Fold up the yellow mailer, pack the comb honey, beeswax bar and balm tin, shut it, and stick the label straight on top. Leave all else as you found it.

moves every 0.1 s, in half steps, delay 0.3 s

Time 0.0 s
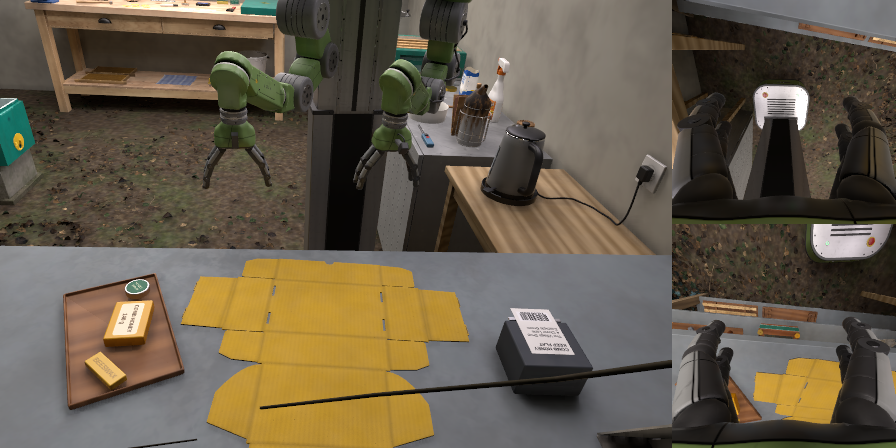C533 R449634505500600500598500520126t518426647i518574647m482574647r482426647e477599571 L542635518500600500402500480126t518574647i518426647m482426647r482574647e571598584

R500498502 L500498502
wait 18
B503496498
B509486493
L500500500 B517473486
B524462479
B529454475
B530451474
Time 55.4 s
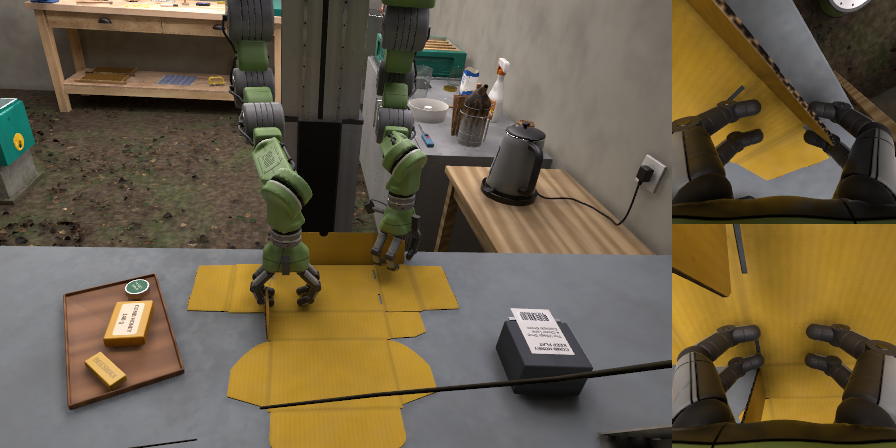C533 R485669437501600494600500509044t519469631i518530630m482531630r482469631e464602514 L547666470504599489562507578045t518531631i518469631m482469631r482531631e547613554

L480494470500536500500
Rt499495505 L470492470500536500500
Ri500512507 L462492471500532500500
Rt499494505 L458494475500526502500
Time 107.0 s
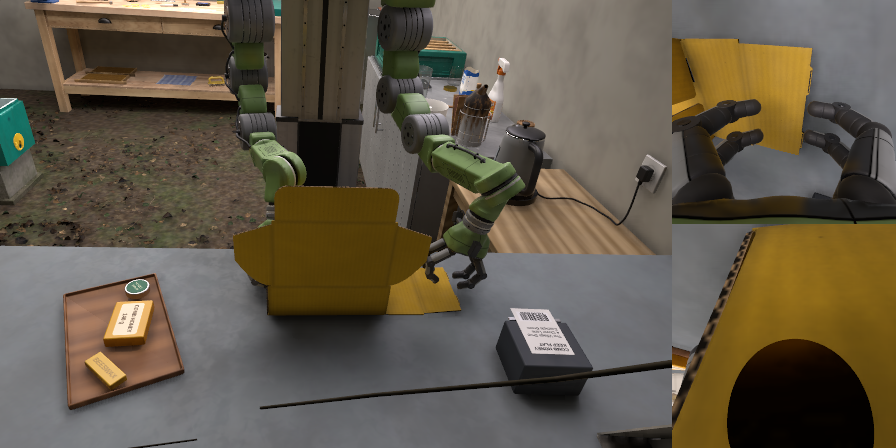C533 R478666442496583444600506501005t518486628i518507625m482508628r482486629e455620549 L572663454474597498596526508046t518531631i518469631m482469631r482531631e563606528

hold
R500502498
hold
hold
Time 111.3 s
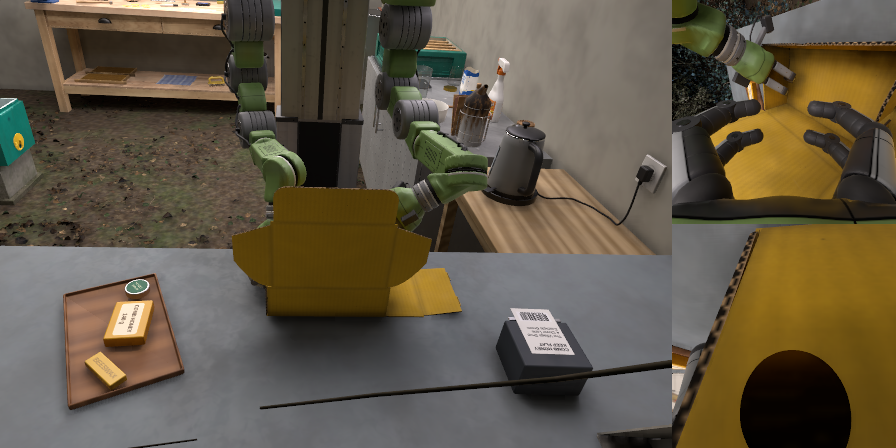C533 R478666441496583444600506502005t517486629i518507626m482507629r482486630e455619549 L519634450420559494559581505046t519531630i518469631m482469631r482531631e556598530

R500506502 L516500501500500496500
R500510502 L536502501501500490500
R500516502 L564502501501500484500
R500522502 L586504500502502478500
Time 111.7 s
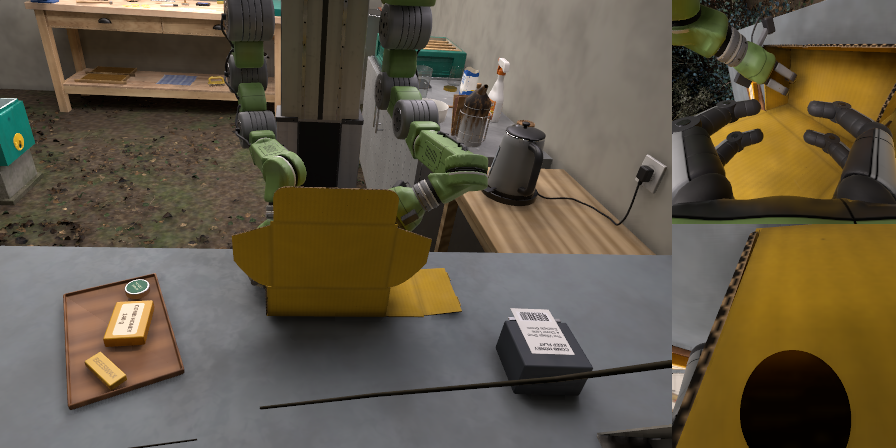C533 R478666441496583444600506502005t517486629i518507626m482507629r482486630e455619549 L519634450419558494558581505046t519531630i518469631m482469631r482531631e556598530

R500526502 L600506500502502474500
R500528502 L604510498502502472500
L602518500502502470500
L598526501503500466500
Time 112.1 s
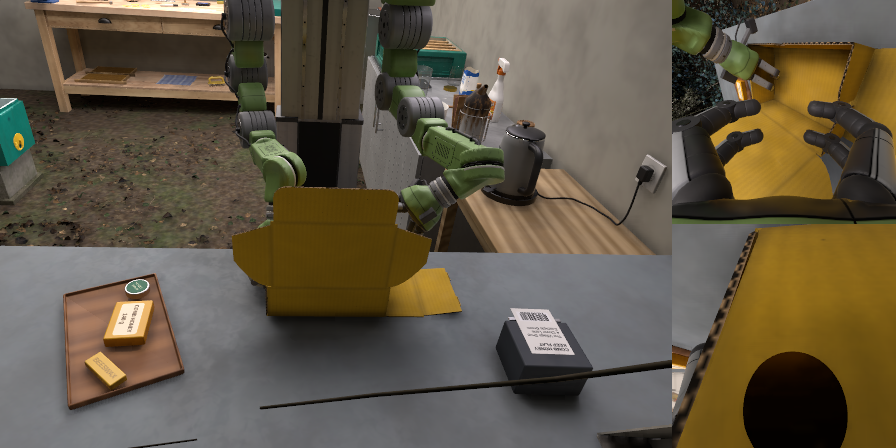C533 R478666441496583444600506501005t518485629i518507626m482507629r482486629e455619549 L532634450426567494567574505046t519531630i518469631m482469631r482531631e559595528

L596534503503500464500
L592540503503500464500
L580552502503500464500
L562566503503500466500
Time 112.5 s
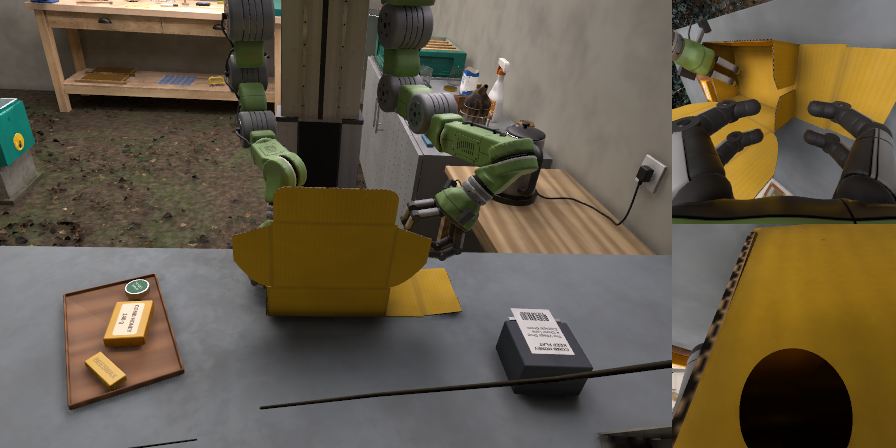C533 R478666441495583444600507501005t518485629i518507626m482507629r482486629e455619549 L555638451441581496581559505046t519531630i518469631m482469631r482531631e565592525

L534578501500500468500
L510586499500500472500
L498578498502500476500
L494560498501500482500
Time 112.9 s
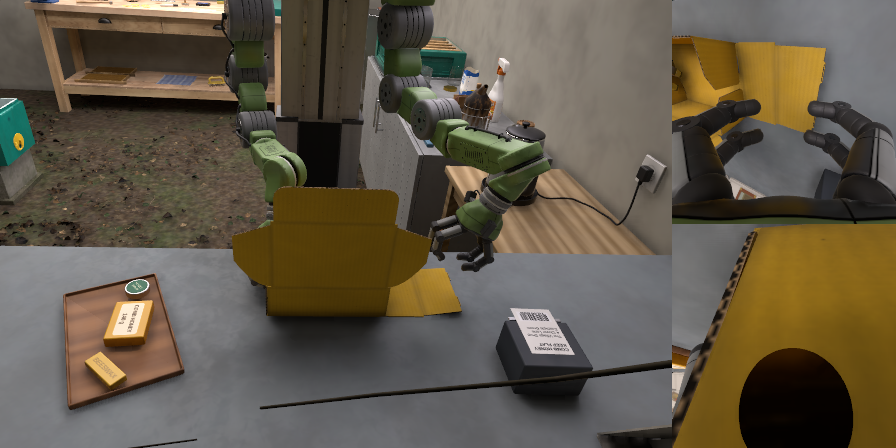C533 R478666441495583444600507501005t518485629i518507626m482507629r482486629e455619549 L572649452462593498592538506046t519531630i518469631m482469631r482531631e567596524

L492540497499500488500
L494522498499500492500
L496510500
hold
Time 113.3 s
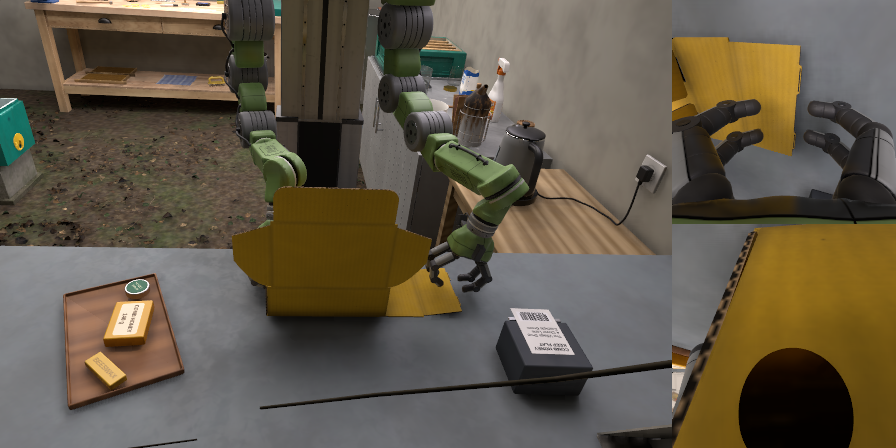C533 R478666441495583444600507501005t518485629i518507626m482507629r482486629e455619549 L574665452478598499597522506046t519531630i518469631m482469631r482531631e564604525

L498502498
hold
hold
R500530502 L492500497
